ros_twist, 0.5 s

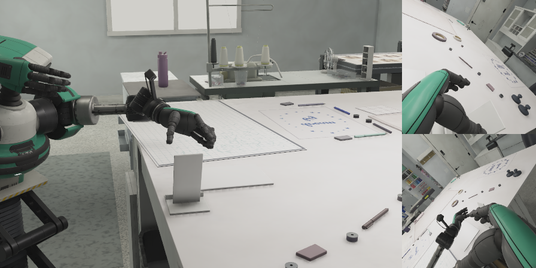R 472 -137 1252, 18 95 -26, 98 -21 -7, 96, tips 15 -12 123, 21 106 124, 4 106 125, -13 107 122, -28 104 102. L 772 25 1088, 62 -67 -39, -73 -68 0, 91, tips 15 5 125, 21 -99 126, 4 -102 125, -12 -102 122, -28 -101 104. Camera 1470 -989 1446, -53 81 -27, 84 55 -1

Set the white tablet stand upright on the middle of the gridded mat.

right_twist: {linear: {x: 0.000, y: 0.000, z: 0.000}, angular: {x: 0.00, y: 0.00, z: 0.00}}
right_gripper: {position: 0.096}
right_thumb: {thumb_x: 0.000, thumb_y: 0.000, thumb_z: 0.000}
right_index: {index_x: 0.000, index_y: 0.000, index_z: 0.000}
right_middle: {middle_x: 0.000, middle_y: 0.000, middle_z: 0.000}
right_ring: {ring_x: 0.000, ring_y: 0.000, ring_z: 0.000}
right_little: {little_x: 0.000, little_y: 0.000, little_z: 0.000}
left_twist: {linear: {x: 0.049, y: -0.087, z: -0.077}, angular: {x: 0.02, y: 0.02, z: 0.00}}
left_gripper: {position: 0.087}
left_thumb: {thumb_x: 0.000, thumb_y: 0.000, thumb_z: 0.000}
left_index: {index_x: -0.001, index_y: 0.002, index_z: 0.000}
left_middle: {middle_x: 0.000, middle_y: 0.004, middle_z: -0.001}
left_ring: {ring_x: 0.000, ring_y: 0.002, ring_z: 0.000}
left_little: {little_x: 0.001, little_y: 0.005, little_z: 0.002}
